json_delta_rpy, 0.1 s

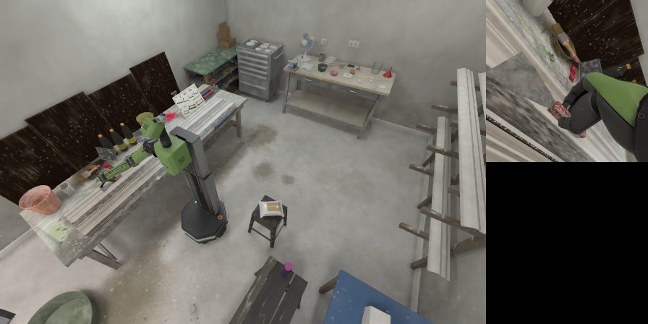R 340 -671 856, -37 0 -93, -1 -100 1, 15, tips 15 32 124, 22 62 125, 5 64 125, -12 56 120. Base. Camera 578 999 2388, -53 -37 -76, -54 84 -4

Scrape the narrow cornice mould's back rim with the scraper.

{"arm": {"grip": 0.01}, "base": {"forward": -16.4, "left": 0.0, "turn_left": 0.0}}
